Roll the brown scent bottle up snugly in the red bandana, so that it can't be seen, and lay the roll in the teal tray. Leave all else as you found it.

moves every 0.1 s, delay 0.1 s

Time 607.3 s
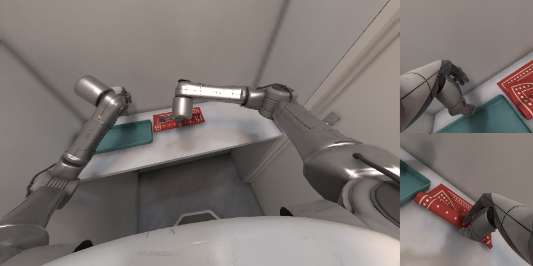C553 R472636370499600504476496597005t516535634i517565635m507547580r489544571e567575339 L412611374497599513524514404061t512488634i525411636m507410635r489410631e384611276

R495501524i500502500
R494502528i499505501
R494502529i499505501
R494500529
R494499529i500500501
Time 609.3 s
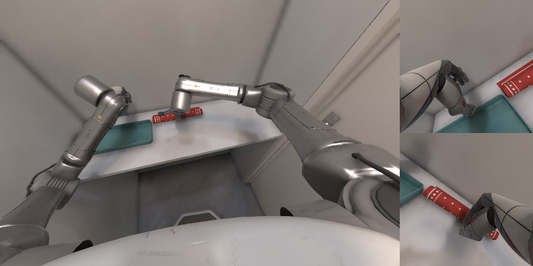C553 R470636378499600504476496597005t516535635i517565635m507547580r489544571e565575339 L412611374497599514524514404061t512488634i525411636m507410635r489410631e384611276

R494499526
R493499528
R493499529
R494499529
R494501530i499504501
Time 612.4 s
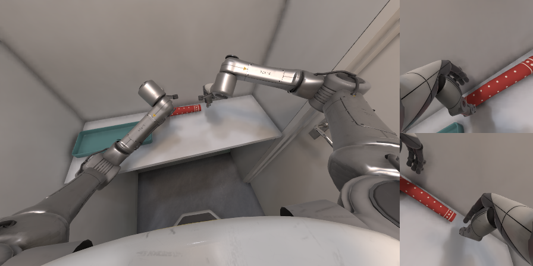C553 R512617388496599515476485596005t516535635i517566636m507547580r489544571e601561331 L452624391496599516524516404061t512488634i525411636m507410635r489410631e410615293

R522495496 L533510513501500500500
R510497497 L526508511
L519506507501500500500
L509502503
hold
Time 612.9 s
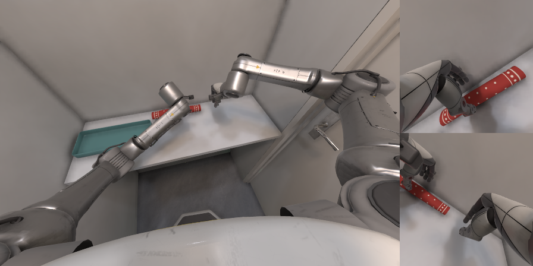C553 R519616387497599514476486596005t516535635i517566636m507547580r489544571e610558327 L466629397495599516524517404061t512488634i525411636m507410635r489410631e422613298

hold
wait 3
R499499499
R498499499
hold
hold
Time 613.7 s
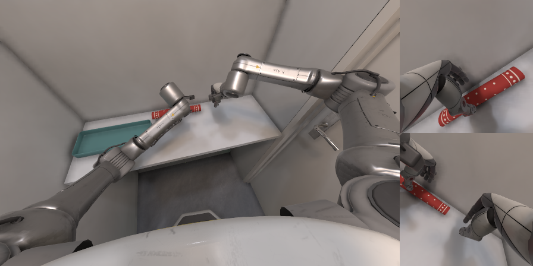C553 R519616387497599514476486596005t516535635i517566636m507547580r489544571e609558327 L466629397496598517524517405061t512488634i525411636m507410635r489410631e423613298

hold
L497503504
L495507508
L496513506
L498518501
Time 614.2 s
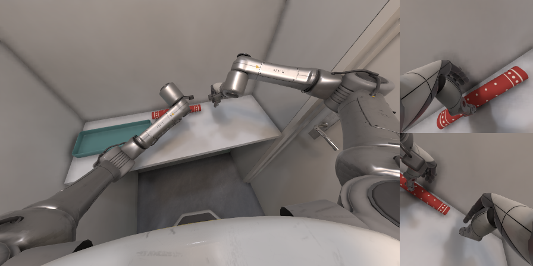C553 R519616387497599514476486596005t516535635i517566636m507547580r489544571e609558327 L465631399495599516524517404061t512488634i525411636m507410635r489410631e423613299

L499522498
L499522498t500499500i500501500m500502500r500502500
L500518499t501495500i500505500m500505500r500505500
L500513499t501492500i500508500m500508500r500508500
L499507499t502490500i500510500m500510500r500510500
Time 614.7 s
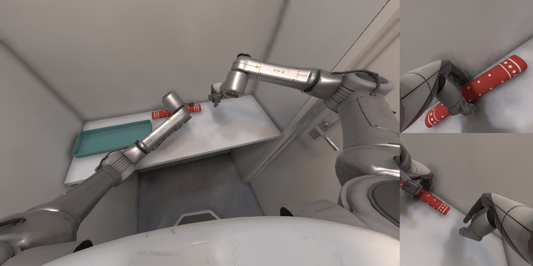C553 R519616387497599514476486596005t516535635i517566636m507547580r489544571e609558327 L465642400495599516524517404055t513485634i525414636m507414635r489413631e424616296

L498503500t502489500i500511500m500511500r500511500
L498500500t502490500i500511500m500511500r500511500
Lt502490500i500506500m500505500r500505500
L499499499t500500499i500507499m500506499r500506500
Lt501492499m500504499r500502499
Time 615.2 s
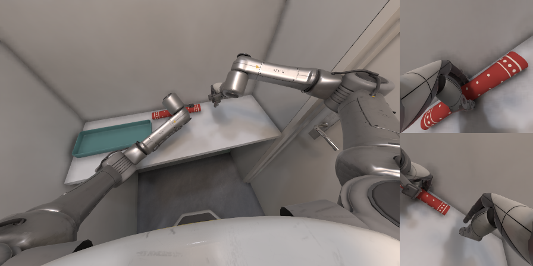C553 R519616388497599514476486596005t516535635i517566636m507547580r489544571e609558327 L465643400496598517524517405038t514479635i525425636m507425636r489425632e424617295

Lt502480496i499513497m500507498r500504499
Lt503468492i498516495m500509497r500505499
Lt504465490i498518494r500504499
Lt504465490r500505499
Lt504466490
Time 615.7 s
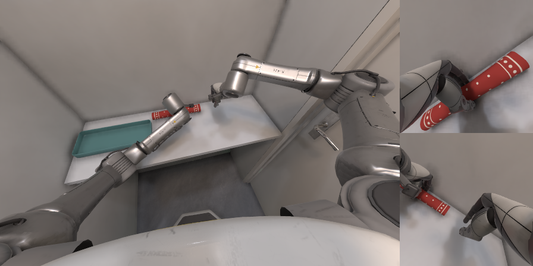C553 R519616388497599514476486596005t516535635i517566636m507547580r489544571e609558327 L465643400496598517524517405036t514479635i525427636m507426636r489426632e424617295

Lt504466490
Lt504466490
L499494498t504466490e497496504
L500484497t504466490m499510496
L500470495t504466490
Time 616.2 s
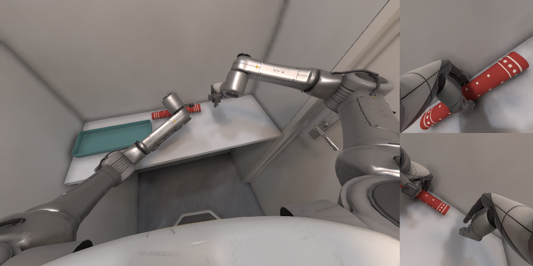C553 R519616387497599514476486596005t516535635i517566636m507547580r489544571e609558327 L465642400495598517524517405036t514479635i525427636m507426636r489426632e423616295

L501459492t504466490
L495455488t504466490
L485458484t504466491
L473469481499500500500t504466490e477495498
L463483478498500499500t504465490e470500490
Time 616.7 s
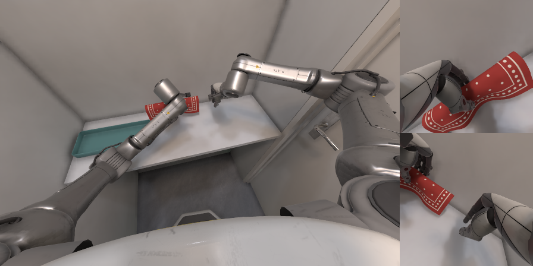C553 R519616387497599514476486596005t516535635i517566636m507547580r489544571e609558327 L461622394496598517524518405037t514480635i525427636m506426635r489427632e420613298

L457493477498500499500t504465490e468504483
L456497476498500500500t504465490m500510497e469505479
L456499476498500500500t504465490e469504478
L456500476498500500500t504465490
L456500476498500500500t504465490
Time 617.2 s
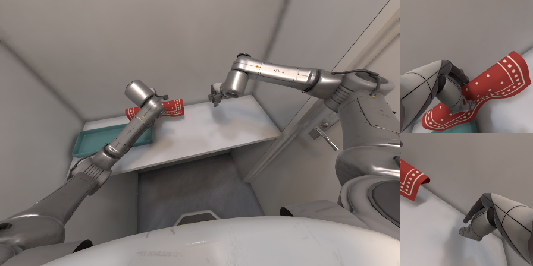C553 R519616387497599514476486596005t516535635i517566636m507547580r489544571e610558327 L439620382497599514524515404037t514480635i526427636m507426636r489427632e404615288

R499499499 L456499476498500500500t504465490
L457499477498500500500t504465490
L458499478498500499500t504465490
L464499481t504465490
L473499485499499500500t504465490
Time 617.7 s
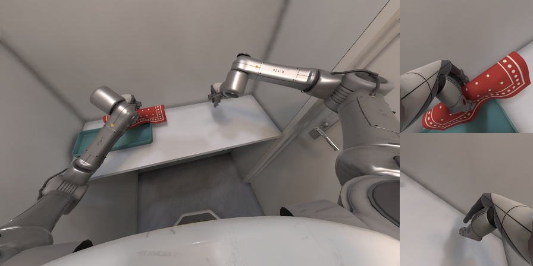C553 R519616388497599514476486596005t516535635i517566636m507547580r489544571e610558327 L417620371498599512524512404037t514480635i526427636m507426636r489427632e389617274

L484499490t504465490e488496492
L493499495t504465490e493496498
L499498499499500501500t504465490
Lt504465490
Lt504466490
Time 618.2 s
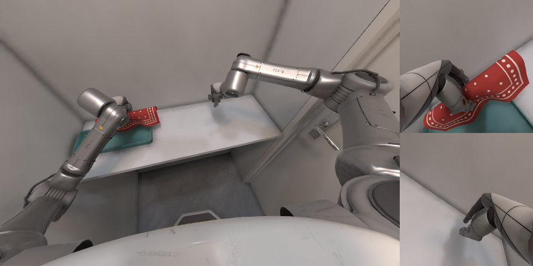C553 R519616388497599514476486596005t516535635i517566636m507547580r489544571e610558327 L411620368497599510525511404036t514479635i525427636m507426636r489427632e383615269

Lt504465490i498518495
Lt504465490
Lt504465490
Lt504465490
Lt504465490i497519494m499511496
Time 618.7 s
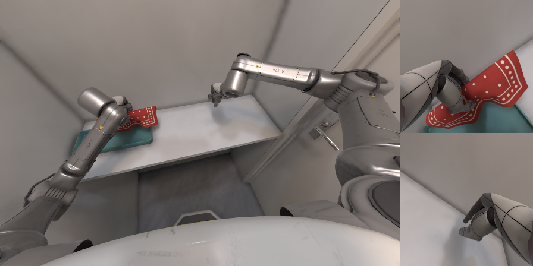C553 R519616388497599514476486596005t516535635i517566636m507547580r489544571e610558327 L411620368497599510525511404036t514479635i526428636m507426636r489426632e383615269

Lt504465490
Lt504465490
Lt504465490
Lt504465490
Lt504465490
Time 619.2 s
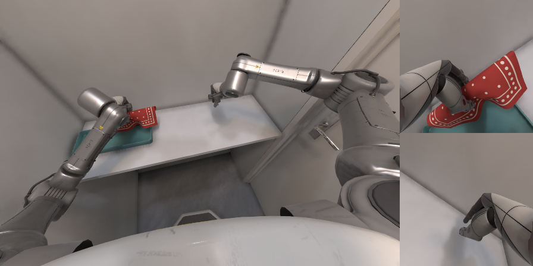C553 R519616388497599514476486596005t516535635i517566636m507547580r489544571e610558327 L411620368497599510525511404036t514479635i525428636m506426636r489426632e383615269

Lt504465490
Lt504465490
Lt504465490
Lt504465490
Lt504465490
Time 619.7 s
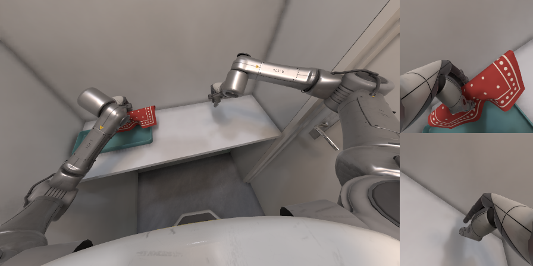C553 R519616388497599514476486596005t516535635i517566636m507547580r489544571e610558327 L411620368497599510525511404036t514479635i525428636m506426636r489426632e383615269

Lt504465490
Lt504465490
Lt504465490
Lt504465490
Lt504465490
Lt504465490
Lt504465490
Lt504465490
Lt504465490
Lt504465490
Lt504465490
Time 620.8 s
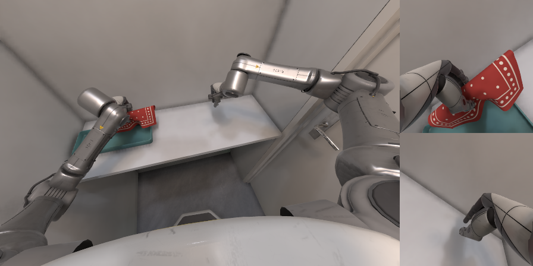C553 R519616388497599514476486596005t516535635i517566636m507547580r489544571e610558327 L411620368497599510525511404036t514479635i525428636m506426636r489426632e383615269

Lt504465490
Lt504465490
Lt504465490
Lt504465490
Lt504465490
Lt504465490
Lt504465490
Lt504465490
Lt504465490
Lt504465490
Lt504465490
Lt504465490
Lt504465490
Lt504465490
Lt504465490
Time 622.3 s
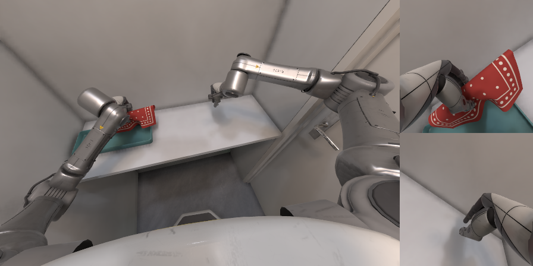C553 R519616388497599514476486596005t516535635i517566636m507547580r489544571e610558327 L411620368497599510525511404036t514479635i525428636m506426636r489426632e383615269

Lt504465490
Lt504465490
Lt504465490
Lt504465490
Lt504465490
Lt504465490
Lt504465490
Lt504465490
Lt504465490
Lt504465490
Lt504465490
Lt504465490
Lt504465490e507505501
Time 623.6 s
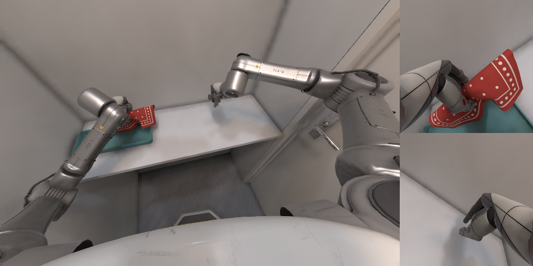C553 R519616388497599514476486596005t516535635i517566636m507547580r489544571e610558327 L411620368497599510525511404036t514479635i525428636m506426636r489426632e383615269

Lt504465490e519513502
Lt504465490e527518503
L501499499t504465490e529518504
L501499498500500500500t504465490e520512504
Lt504465490
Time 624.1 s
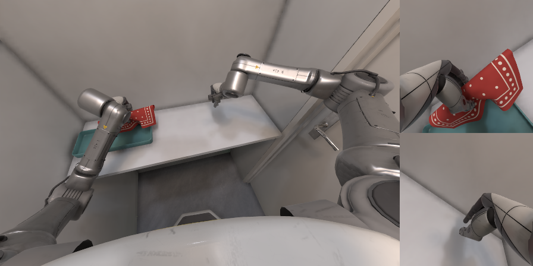C553 R519616388497599514476486596005t516535635i517566636m507547580r489544571e609558327 L411620368498599510525510404036t514479635i525428636m506426636r489426632e392622270

Lt504465490
Lt504465490
L500499499t504465490
Lt504465490
Lt504465490
Lt504465490
L495498498t504465490
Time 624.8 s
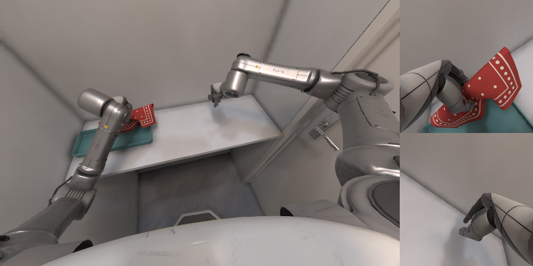C553 R519616388497599514476486596005t516535635i517566636m507547580r489544571e609558327 L411620368498599510525511404036t514479635i525428636m506426636r489427632e394623270

L486498495500500502500t504465490
L477499492499500503500t504465490
L470499489499500503500t504465490
L466500488499500504500t504465490
L466502488499500505500t504465490
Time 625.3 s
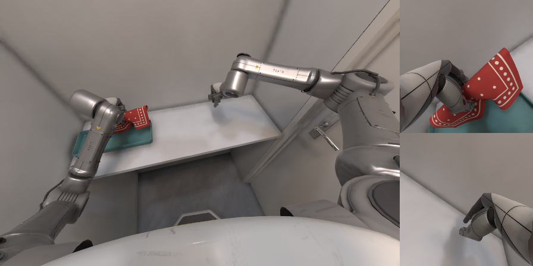C553 R519616388497599514476486596005t516535635i517566636m507547580r489544571e609558327 L402620365494599509524510404036t514479635i525428636m506426636r489427632e389622266

L471507490499499504500t504465490
L481515493t504465490
L491521495500500501500t504465490
L498524496t504465490
L501522494t504465490
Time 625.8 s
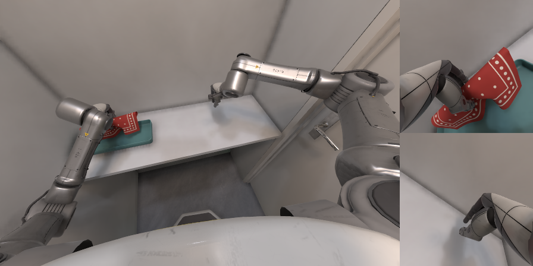C553 R519616388497599514476486596005t516535635i517566636m507547580r489544571e610558327 L389626361489599508524510404036t514479635i525428636m506426636r489427632e385622257

L503519491t504465490
L504516487t504465490
L504515486t504465490
L503513486t504465490
L503511487t504465490
